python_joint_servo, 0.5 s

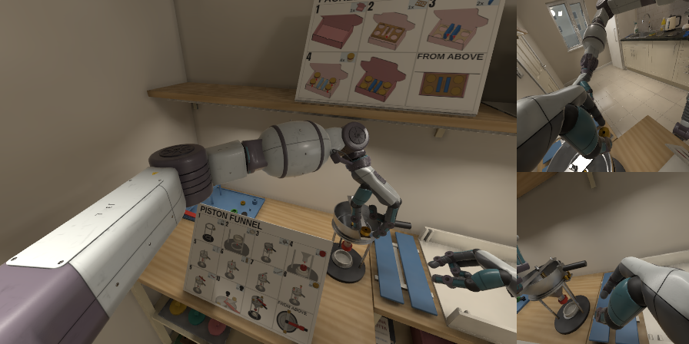R joints 58 100 -80 119 17 1 125, 518 -446 175, 27 71 -65, 93 -36 0, 10, tips 21 37 153, 23 80 154, 8 54 93. L joints 95 4 -85 73 122 -79 -50, 566 -252 269, -24 11 -97, 49 87 -3, 14, tips 22 -33 153, 23 -82 155, 8 -54 91. Torso joints 553. Base. Camera 139 9 695, 85 9 -52, 10 -99 0
right.servo_j([1.004, 1.739, -1.400, 2.081, 0.293, 0.016, 2.178])
right.gripper.move(0.010)
right.move_thumb(0.021, 0.037, 0.153)
right.move_index(0.023, 0.080, 0.154)
right.move_middle(0.008, 0.054, 0.093)
left.servo_j([1.653, 0.073, -1.484, 1.266, 2.128, -1.379, -0.865])
left.gripper.move(0.014)
left.move_thumb(0.022, -0.033, 0.153)
left.move_index(0.023, -0.082, 0.155)
left.move_middle(0.008, -0.054, 0.091)
torso.move(0.553)
base.move(0.000, 0.000, 0.000)

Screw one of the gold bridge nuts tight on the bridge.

right.servo_j([1.007, 1.739, -1.404, 2.078, 0.293, 0.020, 2.178])
right.move_thumb(0.021, 0.036, 0.153)
left.servo_j([1.750, 0.267, -1.627, 1.611, 1.867, -0.859, -0.058])
left.move_thumb(0.022, -0.034, 0.153)
left.move_index(0.023, -0.081, 0.155)
left.move_middle(0.008, -0.054, 0.092)
